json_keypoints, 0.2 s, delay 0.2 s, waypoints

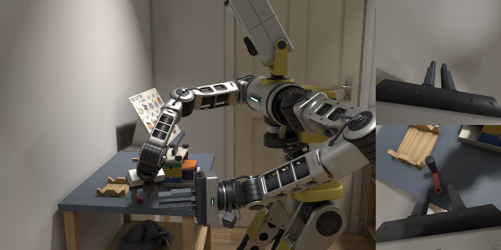R 490 -8 30, 19 -54 -82, -94 -34 0, 42. L 429 369 169, 100 0 0, 0 0 100, 13. Base. Camera 457 1155 511, -11 -97 -21, -99 11 -2
{"right": {"points": [466.4, 56.9, 128.1, 518.9, 2.6, 29.8, 460.3, -18.5, 29.9]}, "left": {"points": [308.7, 368.3, 169.0, 428.7, 368.7, 185.5, 428.7, 368.7, 152.4]}, "base": [0.0, 0.0, 0.000]}

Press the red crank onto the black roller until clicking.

{"right": {"points": [468.9, 50.0, 117.2, 521.5, -4.2, 18.9, 462.9, -25.4, 19.0]}, "left": {"points": [308.9, 368.6, 169.0, 428.9, 369.1, 185.6, 428.9, 369.1, 152.5]}, "base": [-0.1, -0.1, 0.000]}
